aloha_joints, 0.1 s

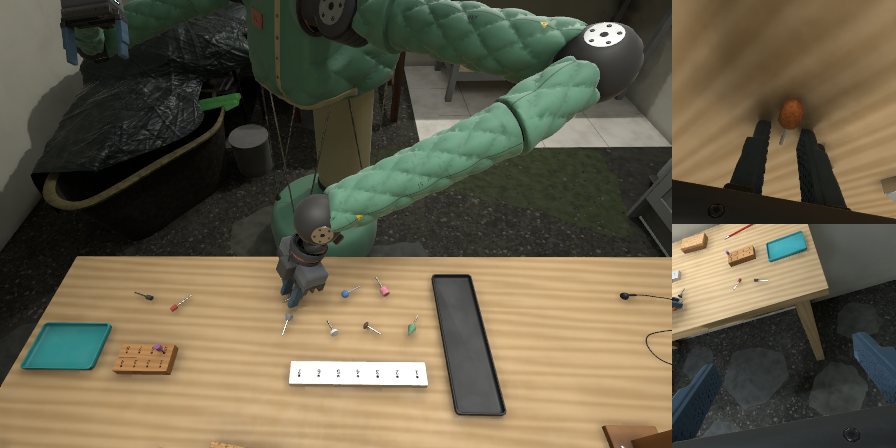R joints 64 37 -42 139 -112 88 43, 584 -24 1128, 47 57 -67, 71 -70 -10, 110. L joints 29 98 -49 124 75 -47 22, 576 571 820, 38 -9 -92, 22 98 0, 23. Torso joints 594. Camera 741 901 1473, -43 -47 -77, -72 69 -2
[0.499, 1.716, -0.861, 2.159, 1.316, -0.817, 0.377, 0.21, 1.114, 0.645, -0.729, 2.422, -1.961, 1.541, 0.749, 1.00, 0.594]

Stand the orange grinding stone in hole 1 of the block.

[0.499, 1.715, -0.861, 2.158, 1.318, -0.818, 0.377, 0.00, 1.114, 0.645, -0.729, 2.422, -1.961, 1.541, 0.749, 1.00, 0.593]
